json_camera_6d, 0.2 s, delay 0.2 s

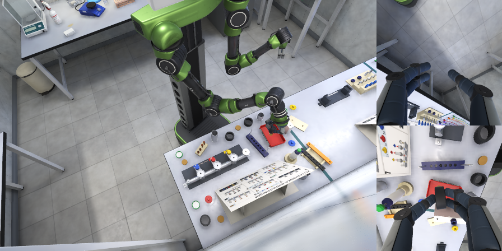R 465 22 1116, 10 48 87, -59 -68 44, 13, tips 0 -13 145, 12 17 146, -12 17 147. L 648 -500 1419, 29 41 86, 29 -90 33, 34, tips 0 26 145, 12 -25 146, -12 -25 146. Base. Camera 1218, -10 -48 -87
{"right": {"position": [0.465, 0.022, 1.116], "rotation": [-0.802, 0.557, -0.215, -0.589, -0.681, 0.435], "gripper": 0.013, "thumb": [0.000, -0.013, 0.145], "index": [0.012, 0.017, 0.146], "middle": [-0.012, 0.017, 0.147]}, "left": {"position": [0.648, -0.500, 1.419], "rotation": [-0.911, -0.151, 0.383, 0.288, -0.898, 0.333], "gripper": 0.034, "thumb": [0.000, 0.026, 0.145], "index": [0.012, -0.025, 0.146], "middle": [-0.012, -0.025, 0.146]}, "base": [0.000, 0.000, 0.000]}

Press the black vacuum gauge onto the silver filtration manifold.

{"right": {"position": [0.464, 0.022, 1.116], "rotation": [-0.802, 0.558, -0.214, -0.589, -0.680, 0.436], "gripper": 0.000, "thumb": [0.000, -0.004, 0.142], "index": [0.012, 0.008, 0.144], "middle": [-0.012, 0.007, 0.143]}, "left": {"position": [0.647, -0.500, 1.418], "rotation": [-0.911, -0.151, 0.384, 0.288, -0.898, 0.332], "gripper": 0.034, "thumb": [0.000, 0.026, 0.145], "index": [0.012, -0.026, 0.146], "middle": [-0.012, -0.025, 0.146]}, "base": [-0.022, -0.114, -0.002]}
